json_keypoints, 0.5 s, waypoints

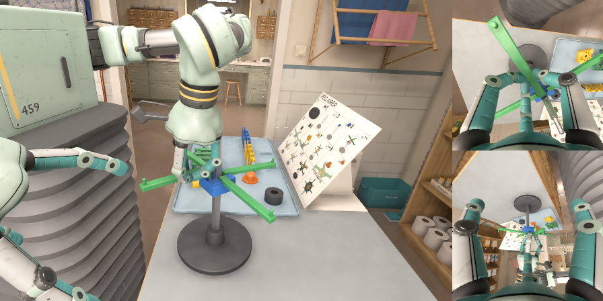R 349 -233 268, 18 55 -81, -70 65 29, 142, tips 0 -82 147, 71 41 146, -71 41 146. L 399 -10 223, -15 12 -98, -76 63 19, 9, tips 0 18 145, 6 -8 142, -5 -8 142. Base. Camera 552 -399 471, -19 88 -43, 97 24 5
{"right": {"points": [328.4, -299.7, 365.6, 406.4, -286.1, 244.4, 292.5, -180.8, 291.2], "thumb": [0.0, -82.2, 146.7], "index": [71.5, 41.2, 146.5], "middle": [-71.4, 41.3, 146.2]}, "left": {"points": [416.5, -24.6, 340.9, 387.7, -1.3, 225.8, 409.6, -19.4, 220.3], "thumb": [0.0, 17.6, 145.3], "index": [6.0, -8.1, 141.6], "middle": [-5.2, -8.2, 141.7]}, "base": [0.0, 0.0, 0.000]}

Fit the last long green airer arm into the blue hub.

{"right": {"points": [328.3, -300.0, 365.6, 406.3, -286.5, 244.3, 292.4, -181.1, 291.2], "thumb": [0.0, -82.9, 146.7], "index": [71.3, 40.5, 146.4], "middle": [-71.3, 41.3, 146.2]}, "left": {"points": [417.1, -24.5, 327.7, 387.8, -0.7, 212.8, 409.4, -18.3, 207.2], "thumb": [0.0, -7.2, 131.2], "index": [-12.2, 7.7, 125.8], "middle": [13.3, 7.8, 125.9]}}
